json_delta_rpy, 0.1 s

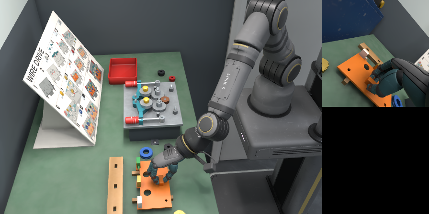R 463 294 852, 13 2 -99, 99 1 13, 8, tips 13 29 104, 20 49 105, 6 49 105. Base. Camera 507 832 1583, -6 -75 -66, -100 8 0

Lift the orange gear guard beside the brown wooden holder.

{"arm": {"position": {"x": 0.5, "y": 0.0, "z": -0.9}, "grip": 0.00}}
